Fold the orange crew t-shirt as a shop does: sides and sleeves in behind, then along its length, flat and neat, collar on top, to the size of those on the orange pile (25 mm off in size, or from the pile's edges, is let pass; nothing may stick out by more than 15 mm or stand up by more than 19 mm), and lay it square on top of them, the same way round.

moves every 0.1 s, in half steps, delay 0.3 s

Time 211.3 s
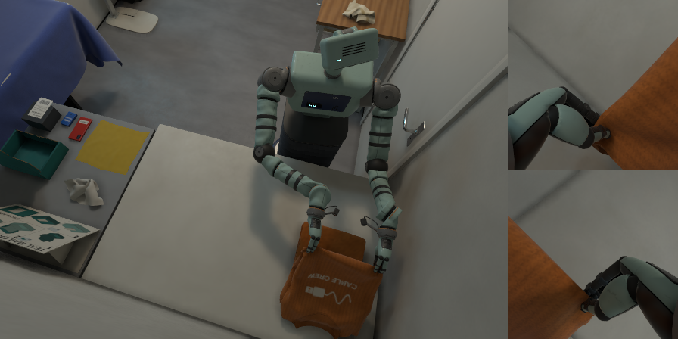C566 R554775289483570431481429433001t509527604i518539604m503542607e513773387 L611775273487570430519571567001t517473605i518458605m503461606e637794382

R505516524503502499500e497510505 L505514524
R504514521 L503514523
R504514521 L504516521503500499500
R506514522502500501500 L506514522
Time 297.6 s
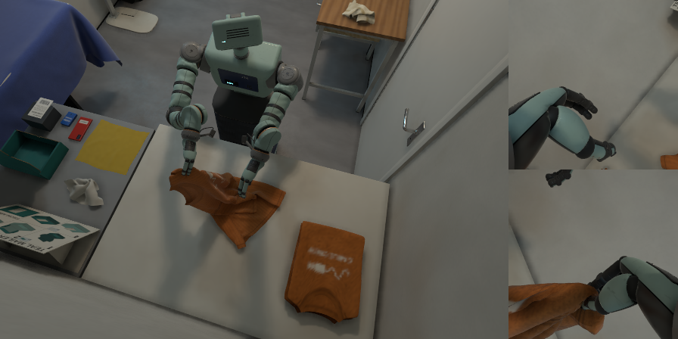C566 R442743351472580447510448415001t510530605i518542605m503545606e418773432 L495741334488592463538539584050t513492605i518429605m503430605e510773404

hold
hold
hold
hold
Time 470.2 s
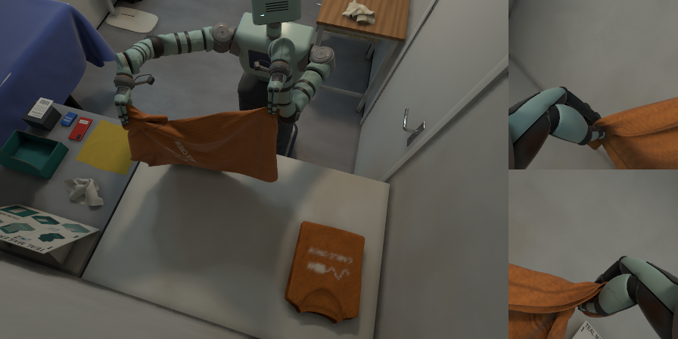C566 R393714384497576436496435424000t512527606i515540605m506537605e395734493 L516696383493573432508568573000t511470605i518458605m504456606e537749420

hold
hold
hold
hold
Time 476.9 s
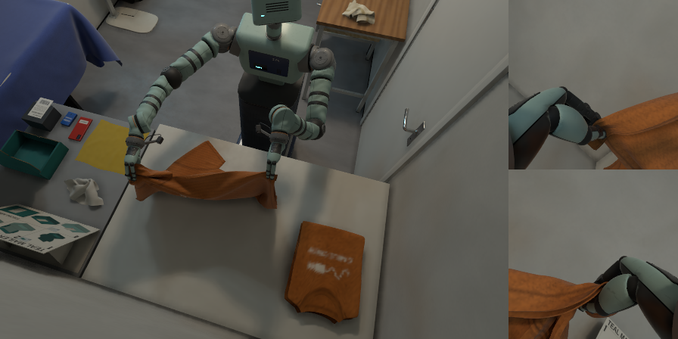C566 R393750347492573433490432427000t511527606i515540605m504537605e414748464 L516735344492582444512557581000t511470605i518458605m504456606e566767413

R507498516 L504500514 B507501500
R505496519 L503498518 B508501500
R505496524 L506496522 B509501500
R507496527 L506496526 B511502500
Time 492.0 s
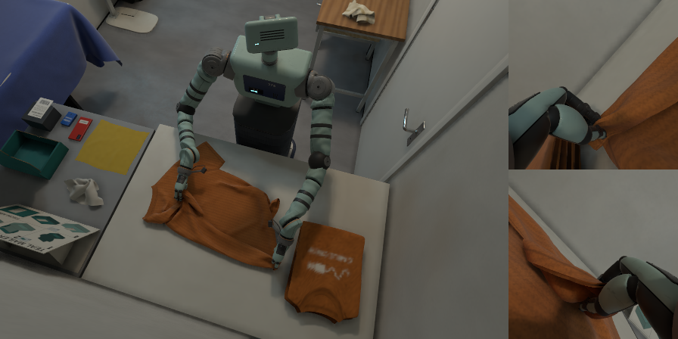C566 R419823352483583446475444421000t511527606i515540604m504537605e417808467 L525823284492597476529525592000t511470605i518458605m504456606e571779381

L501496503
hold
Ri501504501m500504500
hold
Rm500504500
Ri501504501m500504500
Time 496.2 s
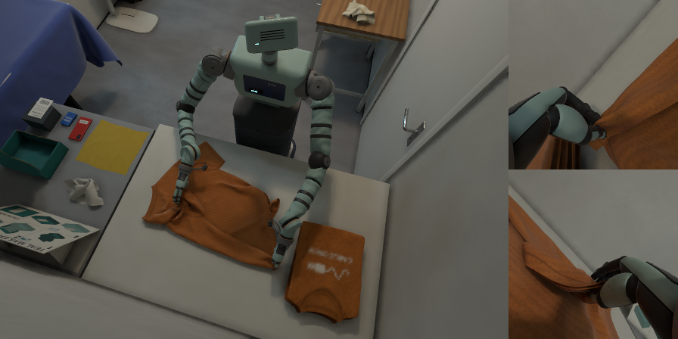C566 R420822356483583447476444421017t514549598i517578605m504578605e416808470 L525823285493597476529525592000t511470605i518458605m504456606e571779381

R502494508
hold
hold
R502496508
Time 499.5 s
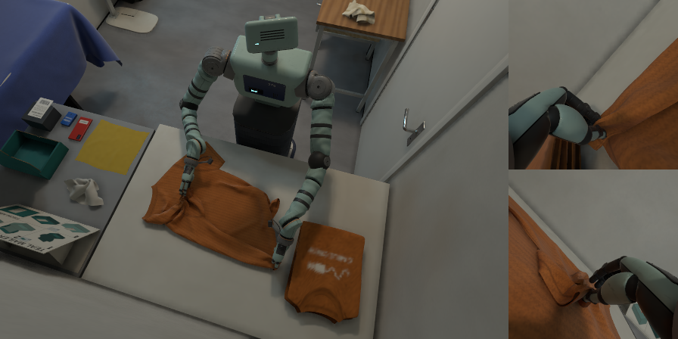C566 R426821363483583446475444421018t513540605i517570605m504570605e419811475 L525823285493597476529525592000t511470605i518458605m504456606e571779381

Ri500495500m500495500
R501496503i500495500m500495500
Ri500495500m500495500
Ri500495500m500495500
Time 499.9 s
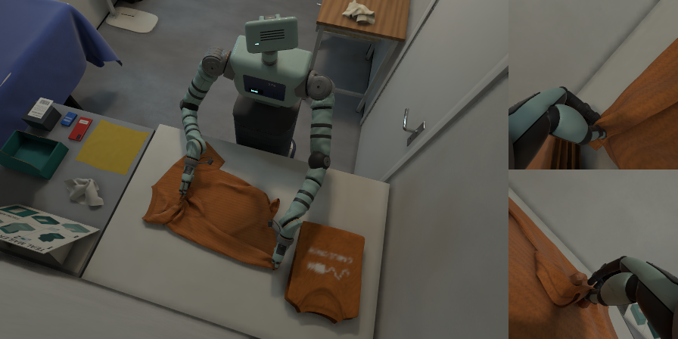C566 R426820362482582446475443421011t513541604i518564605m504564605e420812474 L525823285493597476529525592000t511470605i518458605m504456606e571779381

Ri500495500m500495500
Ri500495500m500495500
Ri500495500m500495500
Ri500495500m500495500
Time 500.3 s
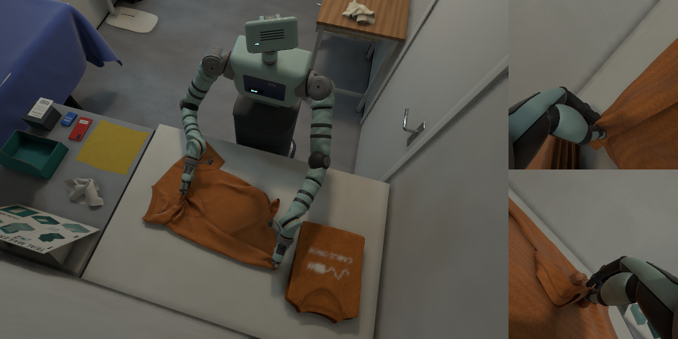C566 R426820362482582446475443421006t513541604i518559605m504559605e420812474 L525823285493597476529525592000t511470605i518458605m504456606e571779381

Ri500495500m500495500
Ri500494500m500495500
Ri500494500m500495500
Ri500493500m500494500
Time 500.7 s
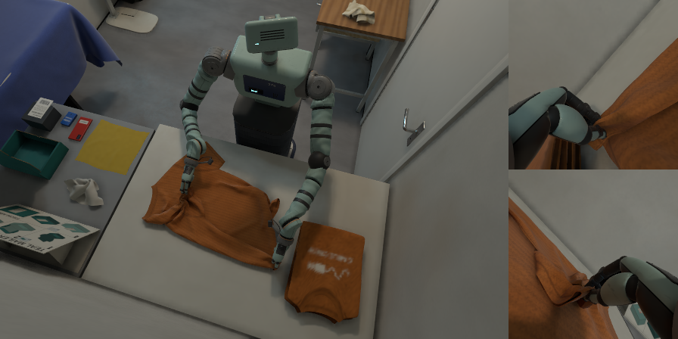C566 R426820362482582446475443421000t513540604i518553606m504552605e420812474 L525823285493597476529525592000t511470605i518458605m504456606e571779381

Ri500492499m500494499
Ri500491498m500493499
Rt500501500i499491498m500493499
Ri499496499m500493499
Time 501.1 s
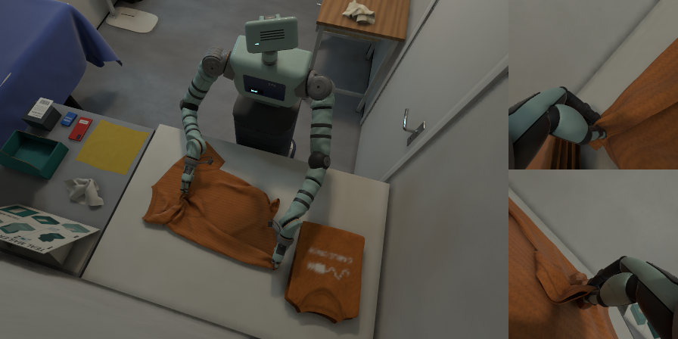C566 R426820362482582446475443421000t513537605i518549607m504547606e420812474 L525823285493597476529525592000t511470605i518458605m504456606e571779381

Rt500504499i499496499m500497499
Rt501514496i499490497m500495498
Rt502522492i498486494m500492496
Rt502527489i498483492m501491495
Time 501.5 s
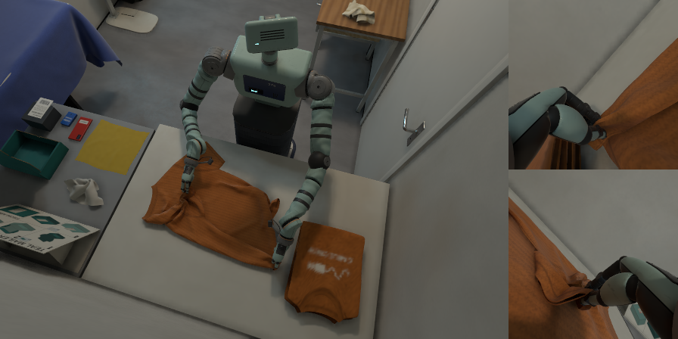C566 R426820362482582446475443421000t513534606i518545606m504543607e420812474 L525823285493597476529525592000t511470605i518458605m504456606e571779381

hold
Ri501483493
hold
Rm499490495
hold
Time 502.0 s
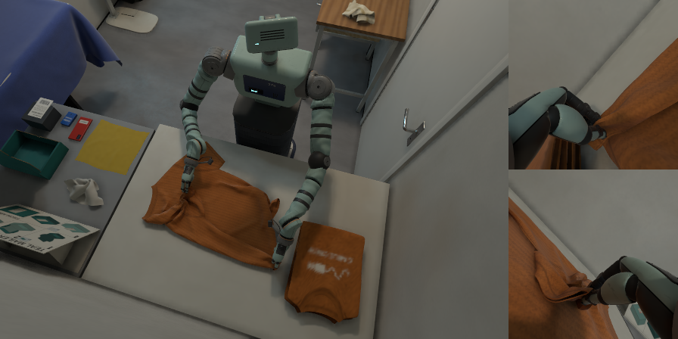C566 R426820362482582446475443421000t512535606i516544606m504542606e420812474 L525823285493597476529525592000t511470605i518458605m504456606e571779381

hold
hold
hold
R495478497e485488489 L501494503499500502500
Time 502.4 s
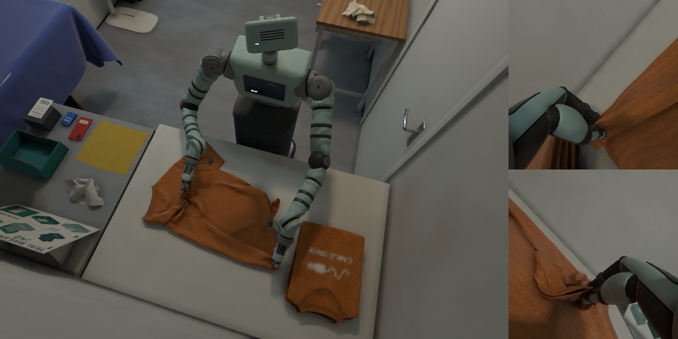C566 R426820362482582446475443421000t513535606i518544606m504542607e420812474 L525823285493597476529525592000t511470605i518458605m504456606e571779381

R488460493 L501490503497500501500
R486456492 L501488503497500501500
R488456493501498498500 L501490503496500502500
R488454493 L501490503
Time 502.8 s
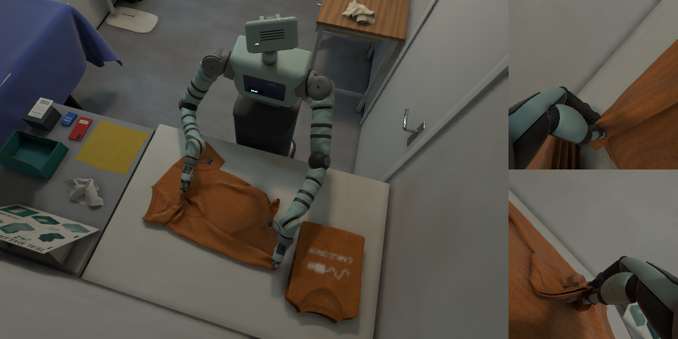C566 R425817361482582446475443421000t513535606i518544606m503541606e418811474 L525823284493597476529525592000t511470605i518458605m504456606e571779381

R486454492 L501490503497500501500
R486454492 L501488503497500501500
R487456490498500499500 L503490502496500502500
R487460483 L503490499495502501500
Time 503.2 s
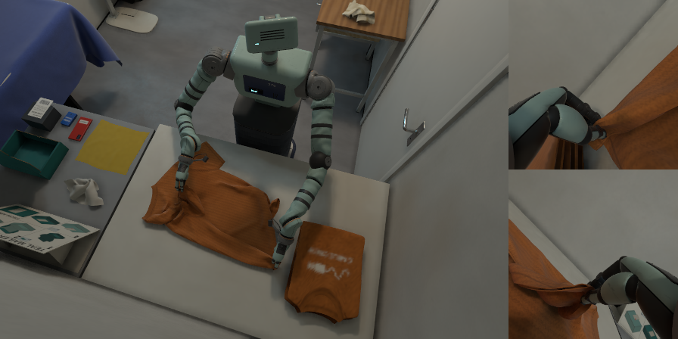C566 R422808359483583446475444421000t513535606i518544606m503541606e414807470 L525821284492596474529528592000t511470605i518458605m504456606e572780381

R486462476497500501500 L499488497495502501500
R485464470 L498486496495500501500
R485466470497500501500 L497488498
R485466470e491474467 L499488497496500502500
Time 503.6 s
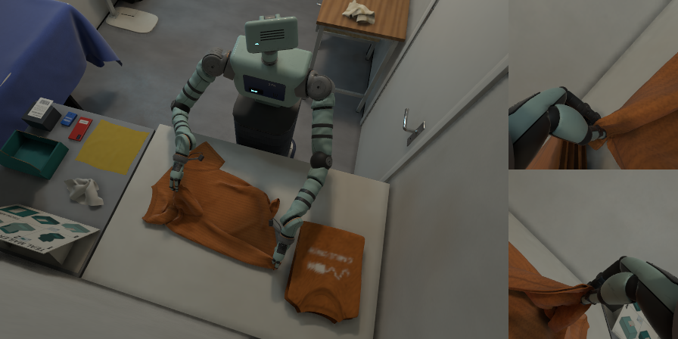C566 R419799356484583446475444421000t513535606i518544606m503541606e411803465 L525819284491595471529531591000t511470605i518458605m504456606e573780381

R486464471497500501500e491472467 L499488497494500503500
R486464471 L499488497495500501500
R485464470497500501500 L499488497495500501500
R485464470496500502500 L499488497495500501500
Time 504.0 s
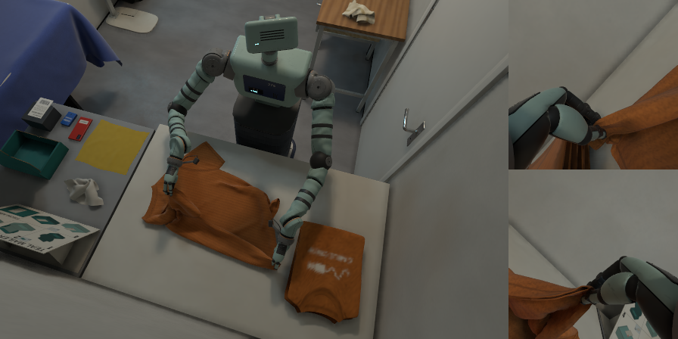C566 R415792348483582445475442422000t513535606i518544606m503541606e410798459 L524817282489594467528534590000t511470605i518458605m504456606e573780381

R486464471 L499488497495500501500
R486464471497500501500 L499488497495500501500
R485466470 L499488497495500501500
R487474467497500501500 L498488496495500501500
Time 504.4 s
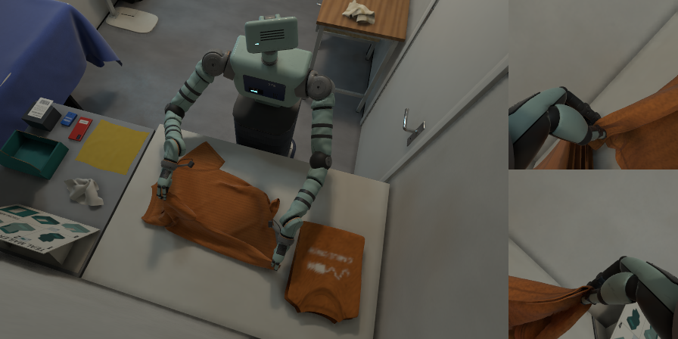C566 R411785341483581443476441423000t513535606i518544606m503541606e408792452 L524815280488592464528538588000t511470605i518458605m504456606e572779381

R487482463 L499488495495500501500
R488484461496500502500 L499490495494500503500
R488484461495500501500 L497490494492500502500
R488484461 L497490494493500500500
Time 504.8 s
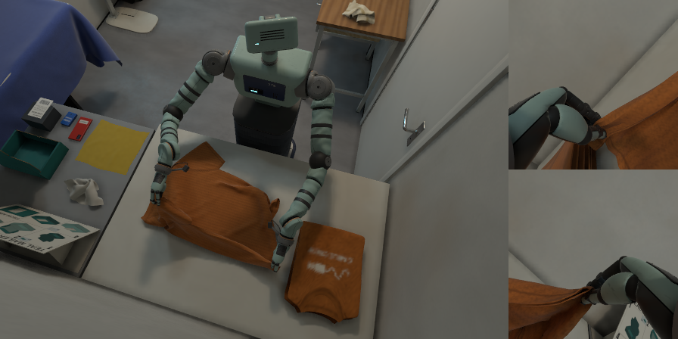C566 R408779333483580442476440424000t513535606i518544606m503541606e409787445 L523814279487591460527542587000t511470605i518458605m504456606e572779381

R488484461497500501500 L498490496495500501500
R488486461496500502500 L498490496494500503500
R488484461 L499488495494500503500
R490484462496502500500 L499488495493500500500
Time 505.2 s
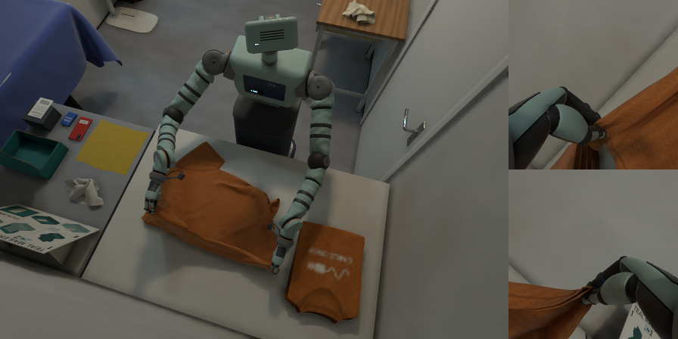C566 R405777324482578441477438425000t513535606i518544606m503541606e411781438 L522812276486589456527547584000t511470605i518458605m504456606e570778380

R489488464 L498490496493500500500
R489500466497500501500 L498494496495500501500
R492512470 L499496497496500502500
R493518473497500501500 L498498499
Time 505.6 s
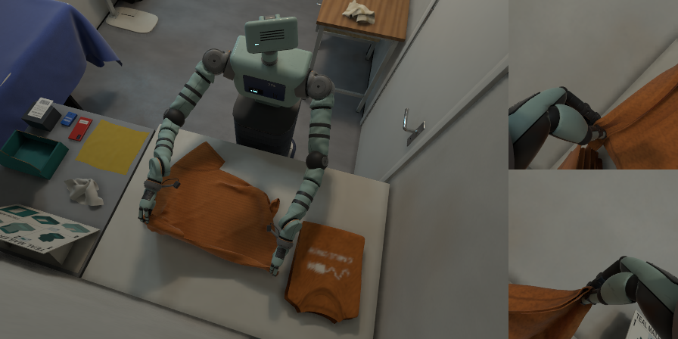C566 R402774314481577439476436427000t513535606i518544606m503541606e414775431 L522811274485586451526551582000t511470605i518458605m504456606e568777380

R493518473497500501500 L498498499497500501500
R492520474 L498498499
R494518478497500501500 L498496499497500501500
R497508489 L501496503
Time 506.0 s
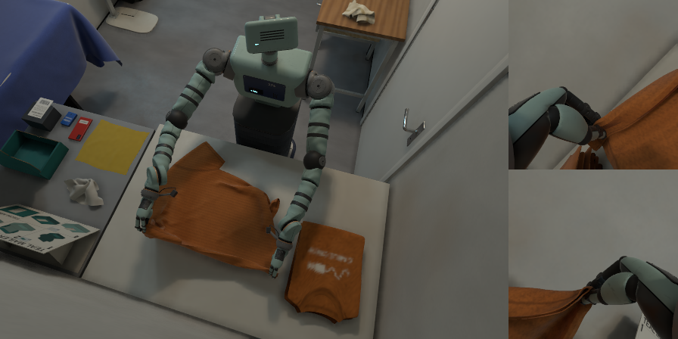C566 R399778307481576438477435427000t513535606i518544606m503541606e419770425 L521811272483585449526553581000t511470605i518458605m504456606e565775380

hold
hold
hold
hold
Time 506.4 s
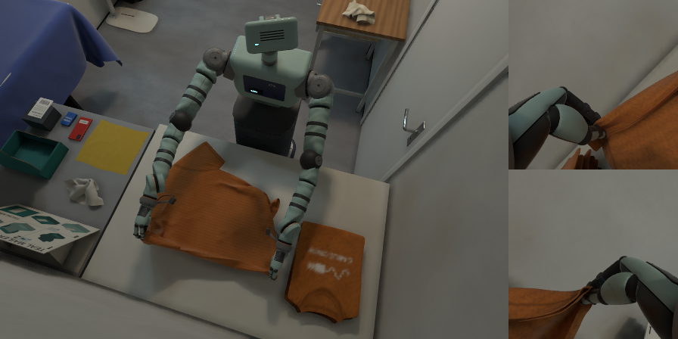C566 R398781302481575437477434428000t513535606i518544606m503541606e426763419 L520811270483584448525555580000t511470605i518458605m504456606e561772379

hold
R503496506
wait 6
R509498521502500501500 L501494510
R513498537 L502494513503500499500
R512496544 L503494515
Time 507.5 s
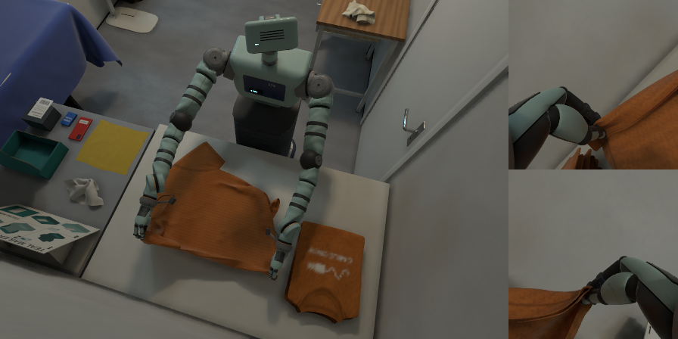C566 R397781302481575437477434428000t513535606i518544606m503541606e426763419 L520811270483584448525554580000t511470605i518458605m504456606e561772379

R511496541503500499500 L501494514503500499500
R512498539e477524528 L502498513504500498500
R512500539503500499500 L502496513504500498500
R510500538 L502496513
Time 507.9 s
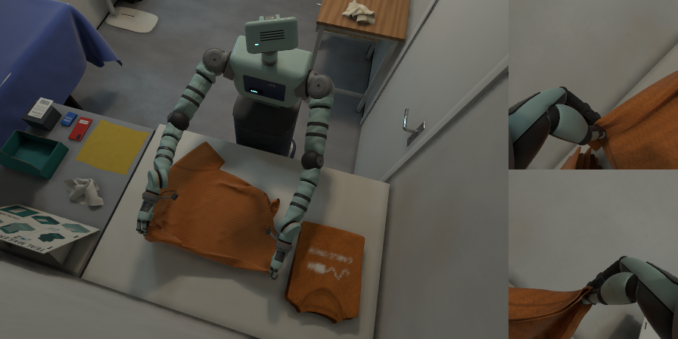C566 R399781307481576438477435428000t513535606i518544606m503541606e420771425 L521811271484585449525553581000t511470605i518458605m504456606e563774379

R511500536503500499500 L503496511503500499500
R512508532503500499500 L505498512503500499500
R509518528 L505500512503500499500
R508522526501500498500 L503502511504500500500
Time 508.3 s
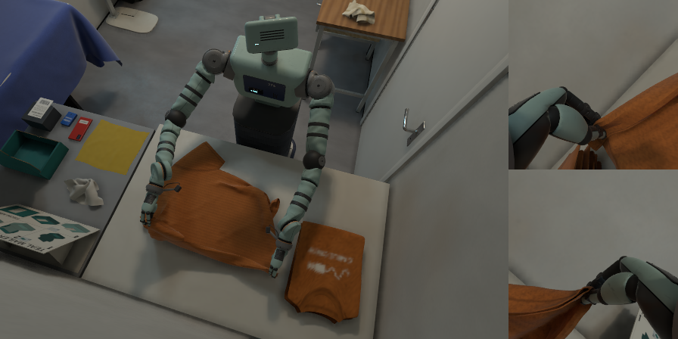C566 R402782316480577439477436426000t513535606i518544606m503541606e415778432 L521811273485586451526551582000t511470605i518458605m504456606e565775379

R508522526503500499500 L501502510
R510522527503500499500 L503502511503500499500
R508522526 L503500511504500498500
R508522526503500499500 L502500513
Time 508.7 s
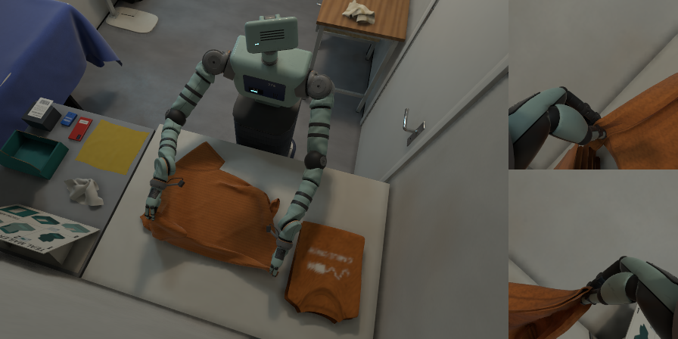C566 R403785321481578440477437426000t513535606i518544606m503541606e413783437 L521812274485587453526549583000t511470605i518458605m504456606e566776380

R507522527 L502500513503500499500
R507522527 L503502511504500500500i495529481
R508522526501500498500 L504502509
R508522526503500499500 L504500509503500499500
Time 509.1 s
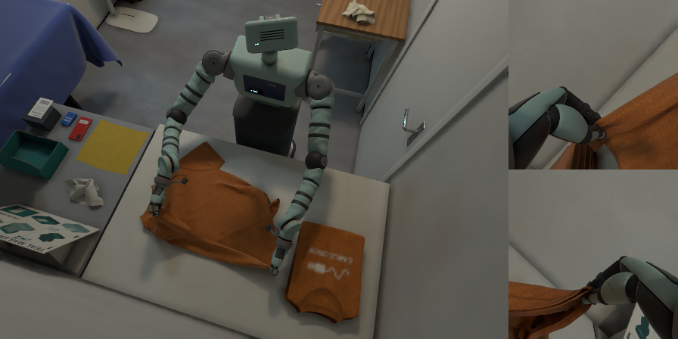C566 R405791327481579442476439424000t513535606i518544606m503541606e413788442 L522814275486589456527546584000t511470605i518458605m504456606e567777380

R508520526 L503500511
R508520526503500499500 L503502511503500499500
R508522526 L504502509504500498500
R508522526 L504502509
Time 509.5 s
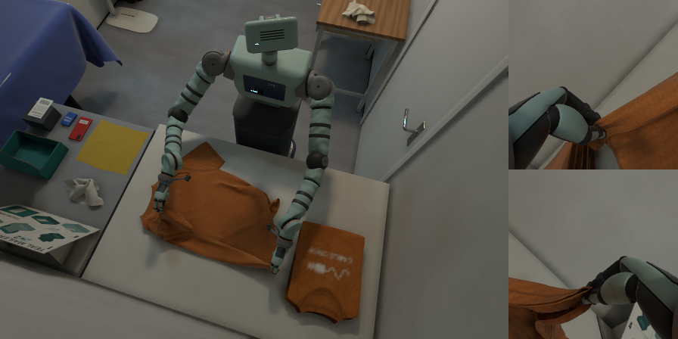C566 R407797333481580443476440424000t513535606i518544606m503541606e413793447 L522815277487590458527544586000t511470605i518458605m504456606e568777380

R508522526503500499500 L501500510503500499500
R510524527 L503502511505500499500
R510524527504500498500e495510520 L505504512505500499500
R509524528505500499500 L505504512505500499500
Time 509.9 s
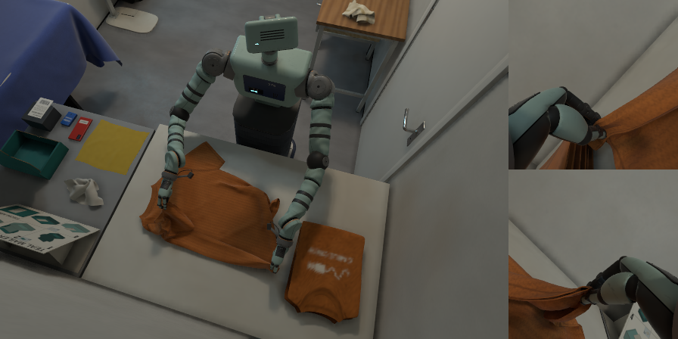C566 R409803338482581444475441423000t513535606i518544606m503541606e413797452 L523816278488591460527542587000t511470605i518458605m504456606e569778381

R509524528505498499500 L503504511505500499500
R509524528 L503504511505500499500
R509524528504500498500 L502504513505502499500
R510524527505500499500 L505504512505500499500
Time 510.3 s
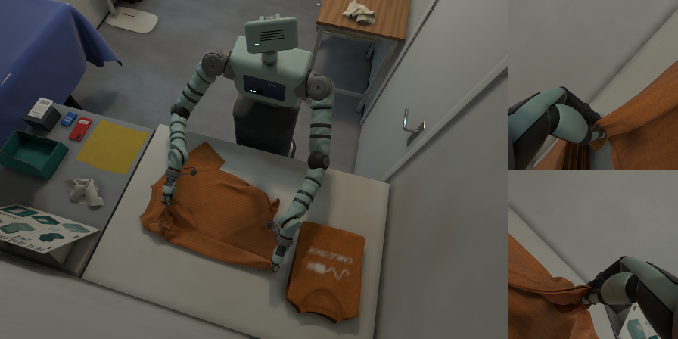C566 R411809344482583447475444421000t513535606i518544606m503541606e413801458 L523818280489592464528538588000t511470605i518458605m504456606e570779381

R510524527505500499500 L505504512505500499500
R510524527505500499500 L504504514505500499500
R510522527505500499500 L504506514508500498500
R510522527505500499500 L505508515508500498500
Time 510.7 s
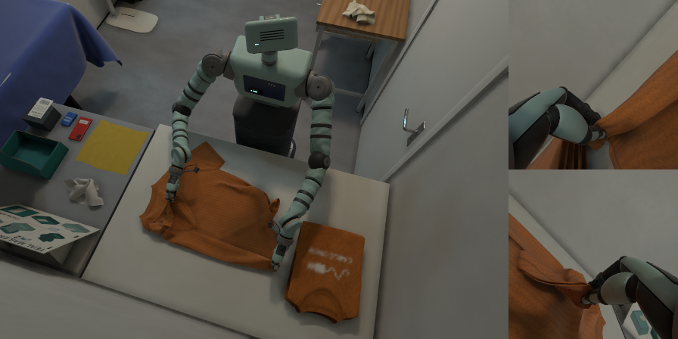C566 R413815350484585449475447419000t513535606i518544606m503541606e413804463 L524820282490594467528534590000t511470605i518458605m504456606e571780381

R507520525505500499500 L504506514506500497500
R504512516 L504502509
R503502506503500499500
hold
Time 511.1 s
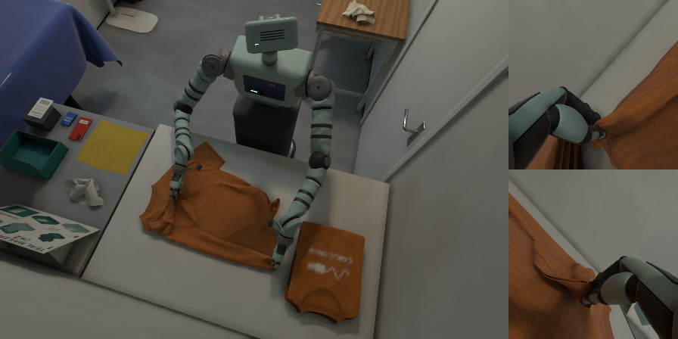C566 R415821355485587453474450417000t513535606i518544606m503541606e414806468 L525822284491596473529529591000t511470605i518458605m504456606e572781382

hold
hold
Rt502523491i498485494m501494496 L500498504t507458474i496527483m500515491
Rt501509496i499497498m500504498 Lt504475488i498512494m500503496
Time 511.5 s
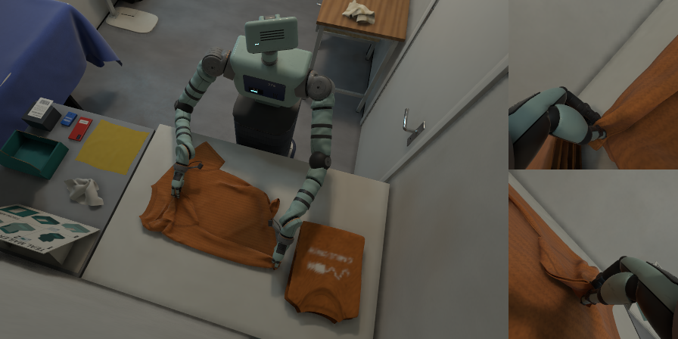C566 R415823357485588455474452416000t513535606i518544606m503541606e414807469 L525823285492596474529527592000t511470605i518458605m504456606e572781382

Rt500488499i500513500m500513499 L501496503t502502498i500489500m499486499
Rt500481499i500521500m500522500 Lt501517500i500479501m499479500
Rt500476498i500522499m500520500 Lt502521500i500476499m499480500
Rt500484499i500514498m500513500 Li499481499m500488500
Ri500505499 Lt500507499i500493499m500496499
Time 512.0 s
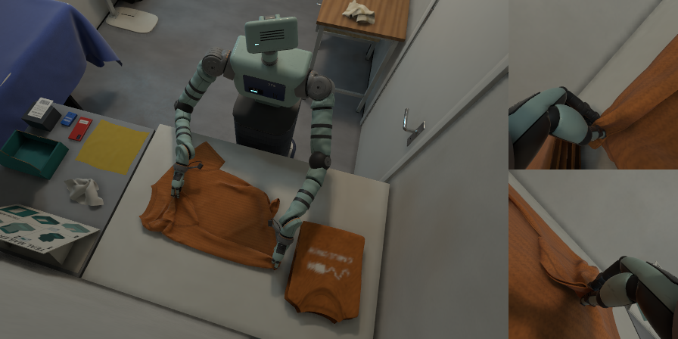C566 R415823357485588455474452416000t512534605i518546607m503546605e414807469 L525823285492596474529527592002t511469604i518456606m504452605e572781382

Rt500499500 Lt500501500i500499500
Lm500501500
hold
hold
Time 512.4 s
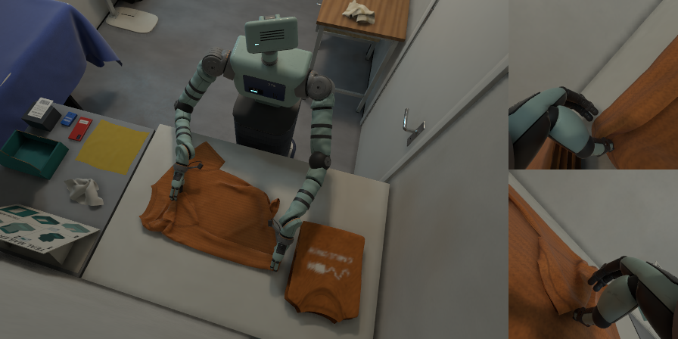C566 R415823357485588455474452416040t513513604i518566605m503565605e414807469 L525823285492596474529527592042t513488604i517433605m503433605e572781382

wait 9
R501490505 L501488505502500501500
R504476516503500499500 L501468505
R507466525505500499500 L503450506502500501500
R506462529505500499500 L503444506503500499500
R506464526505500499500 L505448512504502500500e514480492
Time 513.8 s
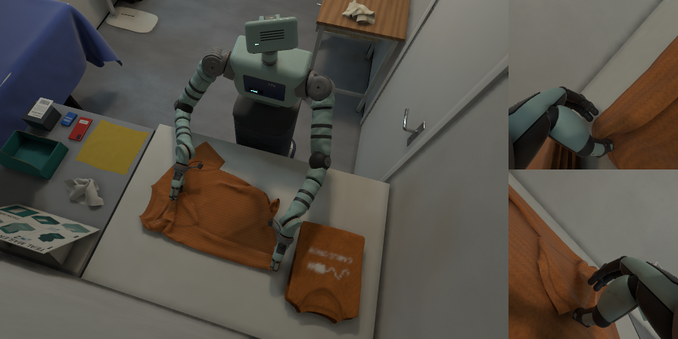C566 R415822357485588455474452416040t513513604i518566605m503565605e414807469 L525822285492596475529527592040t513487605i518434605m503434605e572781382

R502470520505500499500 L507458525504500500500
R503474515505500499500 L508466534505500499500
R501476514505500499500 L509470537505500499500
R499476513504500498500 L509470537505500499500
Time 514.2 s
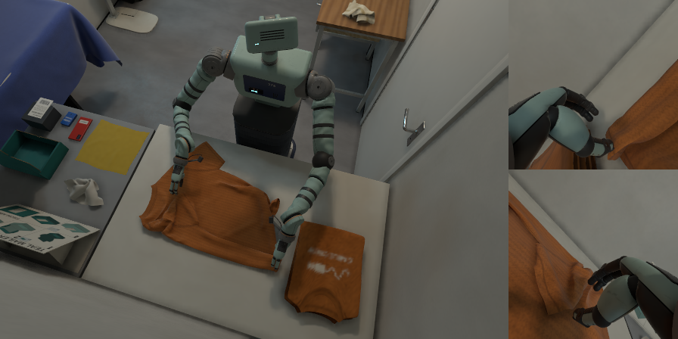C566 R417815363486590458473456414040t513513604i518566605m503566605e412805471 L525812286492597477529525592040t513487605i518434605m503434605e576778380

R501476514504500498500 L510470538505500499500
R501476514505500499500 L508470539505500499500
R499476513505500499500 L508472539505500499500
R499476513505500499500 L509472537505500499500
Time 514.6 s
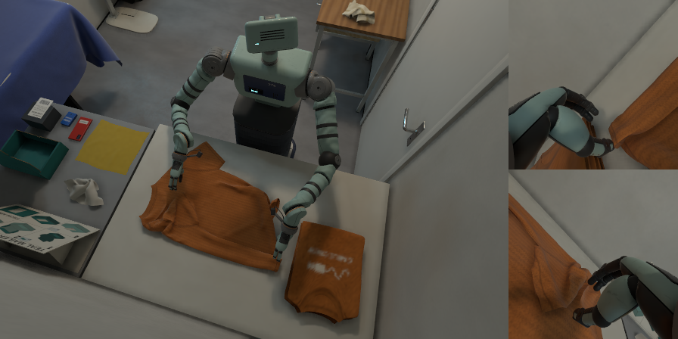C566 R417810366488592462473460413040t513513604i518566605m503566605e410804471 L527805294493598480529521593040t513487605i518434605m503434605e582779382

R501476514505500499500 L510470538505500499500
R501476514505500499500e487486495 L510472538508500498500
R497478512 L511480541
R498478511505500499500 L512486544505500499500
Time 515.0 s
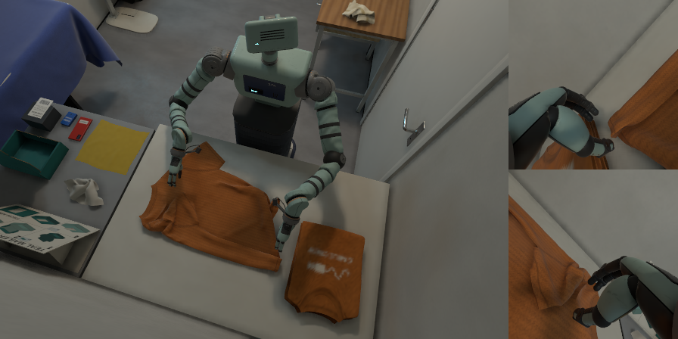C566 R417806369489593465472464411040t513513604i518566605m503566605e408802471 L529799302494598483529518594040t513487605i518434605m503434605e588780383

R498480511 L514488545505500499500
R498480511505500499500 L515488543507500500500
R500478512505500499500 L515488543507500500500
R500478512505500499500 L514488545506500497500
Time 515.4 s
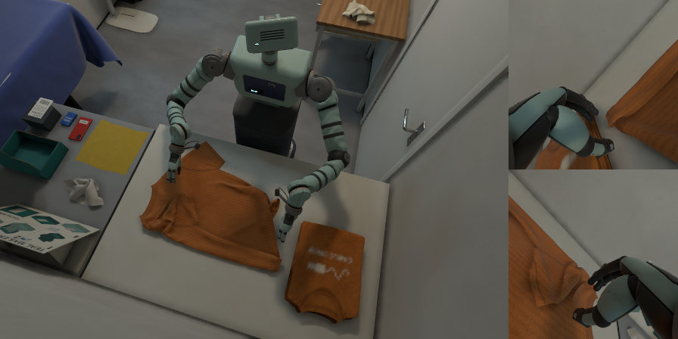C566 R416802371490594468472467410040t513513604i518566605m503566605e406799470 L531796310495599487530514594040t513487605i518434605m503434605e593781385

R498478511505500499500 L514490545506500497500
R498478511505500499500 L515488543507500500500
R498480511 L515488543507500500500
R499482509503500499500 L510490538
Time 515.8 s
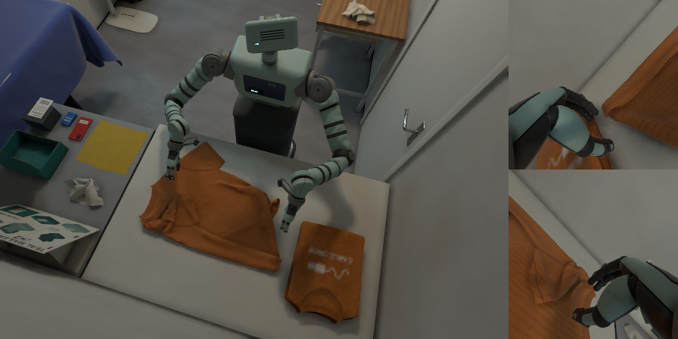C566 R416797374491596473471471409040t513513604i518566605m503566605e404797469 L534793320497600491530509595040t513487605i518434605m503434605e598781387

R499488506503500499500 L506492522503500499500
hold
hold
hold
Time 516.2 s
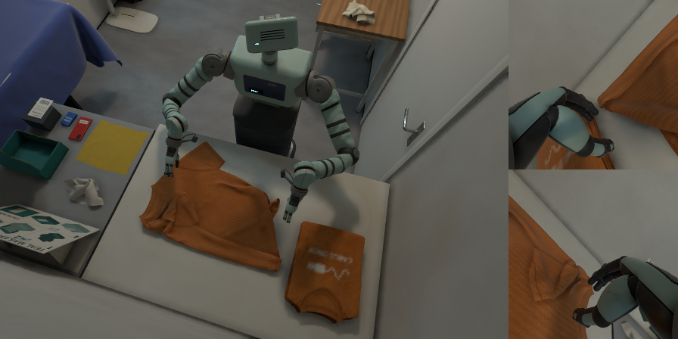C566 R416794376492597475471474408040t513513604i518566605m503566605e403795468 L537791329498600495530506595040t513487605i518434605m503434605e603781389

hold
hold
L501498498
L500498496
